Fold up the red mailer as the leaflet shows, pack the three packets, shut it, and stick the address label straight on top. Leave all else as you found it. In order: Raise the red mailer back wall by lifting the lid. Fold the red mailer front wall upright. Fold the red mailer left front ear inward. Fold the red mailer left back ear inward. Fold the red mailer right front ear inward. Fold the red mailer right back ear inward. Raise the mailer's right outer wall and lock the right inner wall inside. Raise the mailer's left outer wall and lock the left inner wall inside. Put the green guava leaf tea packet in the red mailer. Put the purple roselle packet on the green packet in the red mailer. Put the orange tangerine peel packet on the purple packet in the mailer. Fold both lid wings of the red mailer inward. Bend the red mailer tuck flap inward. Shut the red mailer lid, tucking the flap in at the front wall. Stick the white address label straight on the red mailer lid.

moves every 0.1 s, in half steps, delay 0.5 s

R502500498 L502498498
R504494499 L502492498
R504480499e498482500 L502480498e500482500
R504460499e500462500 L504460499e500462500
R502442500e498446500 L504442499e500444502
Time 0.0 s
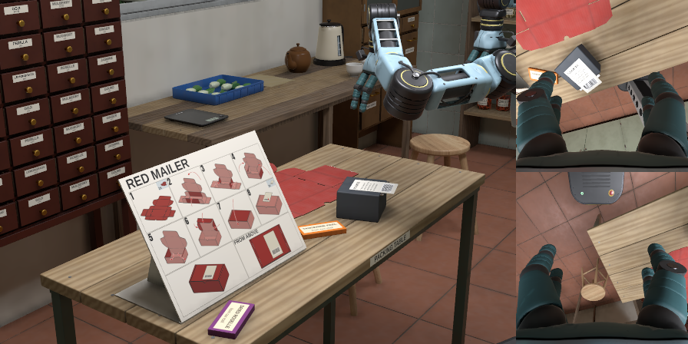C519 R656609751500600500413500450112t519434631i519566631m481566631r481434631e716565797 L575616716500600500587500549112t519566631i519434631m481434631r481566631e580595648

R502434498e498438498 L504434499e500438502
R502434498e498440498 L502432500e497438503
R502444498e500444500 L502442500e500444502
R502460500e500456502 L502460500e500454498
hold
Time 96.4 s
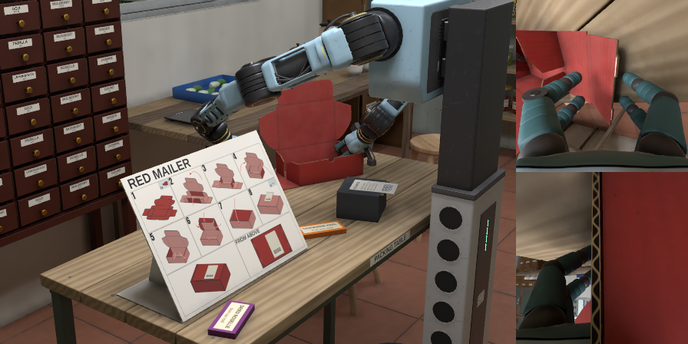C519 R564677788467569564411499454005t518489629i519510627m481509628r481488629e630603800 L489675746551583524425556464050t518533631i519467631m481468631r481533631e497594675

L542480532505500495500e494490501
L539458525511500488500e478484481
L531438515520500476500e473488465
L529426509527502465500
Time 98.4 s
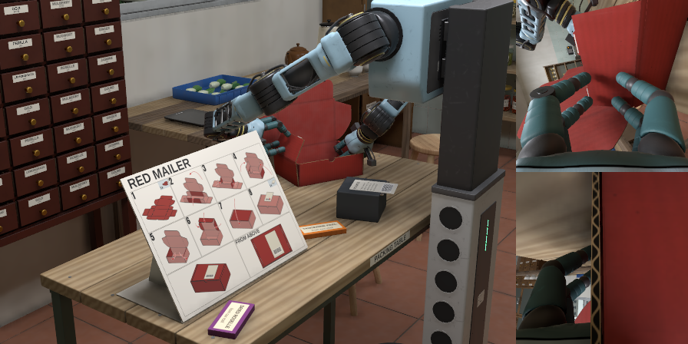C519 R564677787467569564411499454005t518489629i519510627m481509628r481488629e630603800 L513654763584532544466594497029t519524630i519480629m481480629r481521629e506601683

L515500506477494546500t499507502r500504501
L517498506473492553500t499506501i500497500m500497500r500503500
L517500506473490555500t500506501i500497500m500497500r500503500
L517500506476492552500t500503500
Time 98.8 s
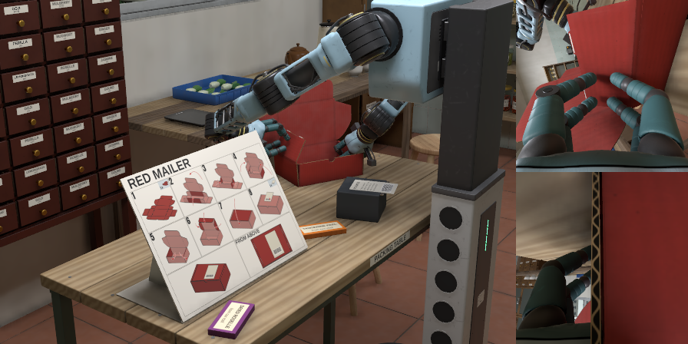C519 R564677787466569564411499454005t518489629i519510627m481509628r481488629e630603800 L514655764583533545465594496020t519519630i519483629m481483629r481517629e507601685

L513502505479494545500t500509499i500485500m500487500r500512500
L509502504484496535500i500484500r500512500
L503504503487496528500i500484499
L502504500489496520500i500489499
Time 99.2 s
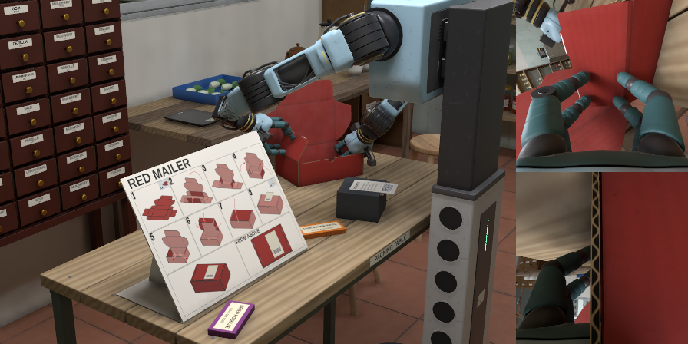C519 R564677787467569564411499454005t518489629i519510627m481509628r481488629e630603800 L515656765571558541443581484035t518528632i519476631m481476631r481524631e499597675

L500506500492498517500i500493499
L502508500493498515500i500497500
L504512501493498515500i500499500
L507518504493498513500i500502501
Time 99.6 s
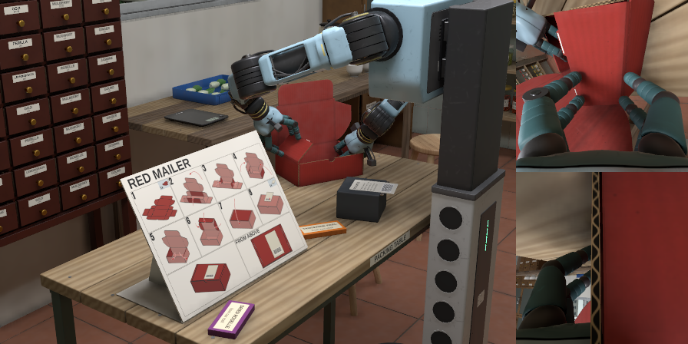C519 R564677787467569564411499454005t518489629i519510627m481509628r481488629e630603800 L517657765552577536427562473056t518536631i519464631m481466631r481534631e494589674

L509526504493498515500i500504501
L513534507492498519500t500498500i500502501m500502500r500498500e511490531
L515538507490496524500t500497500i500505500
L514534509489496528500m500504500r500496500
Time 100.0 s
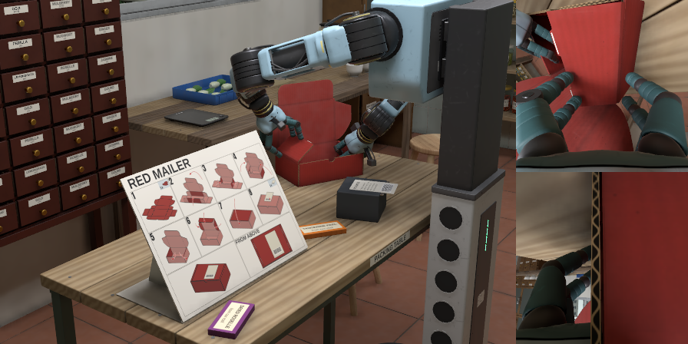C519 R564677787467569564411499454005t518489629i519510627m481509628r481488629e630603800 L516658765544583533421554470065t518537631i519456630m481463631r481537631e493586675

L511524507492496525500t500494499i500512500m500509499r500491499
Lt500491498i500517499m500515497r500485497
Lt500494499i500512499m500509498r500490498
Lt500495500i500508500m500505500r500492499
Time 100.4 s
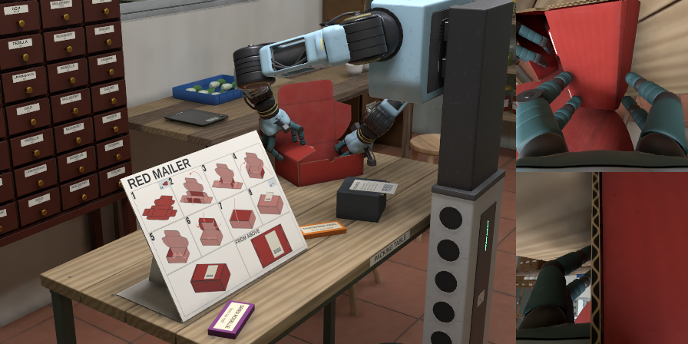C519 R564677787467569564411499454005t518489629i519510627m481509628r481488629e630603800 L518663766535589529417544466064t518536631i519456631m481464631r481536631e495584680

Lt500498500i500501500m500499501r500496500
Lt500499500i500499500m500497501r500497500
L505502503499500504500m500499500r500498500
L506508501499500514500i500501500m500501500r500499500
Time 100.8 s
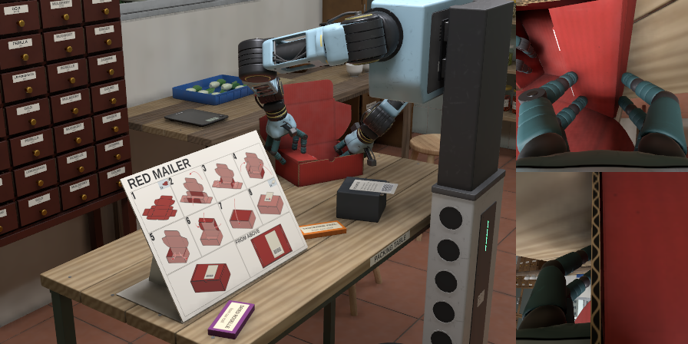C519 R564677787466569564411499454005t518489629i519510627m481509628r481488629e630603800 L519666767525593527413534463050t518530630i519465631m481474630r481530630e496582684

L506514501499498524500t500501501i500505501m500496501r500501501
L504518501500496529500
L502520500502496529500t500496500i500505500m500504500r500494499
L498520498504494528500t500494499i500506499m500510498r500490498
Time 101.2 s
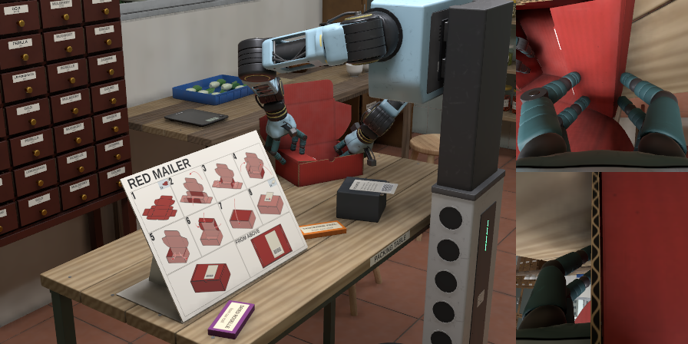C519 R564677787467569564411499454005t518489629i519510627m481509628r481488629e630603800 L519666766524593527413533463048t518530630i519466630m481475630r481530631e496581684

L497518497504496526500t500493499i500507499m500510498r500490498e510480519
L498516498507496524500t500495499i500508499m500508499r500492499
L498514498509496523500t500494499i500510498m500507499r500491499
L498516498513494524500t500494499i500511498m500507499r500490499
